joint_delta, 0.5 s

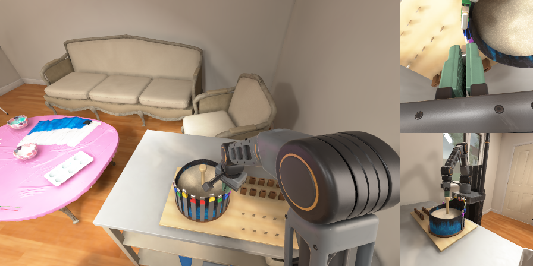R joints -21 18 121 0 41 -124, 414 139 973, 1 1 -100, 57 82 1, 5. Torso joints 538. Base. Camera 23 180 1574, 74 12 -66, 16 -99 0

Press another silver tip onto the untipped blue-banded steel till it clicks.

R501533506501461499495 B500500500
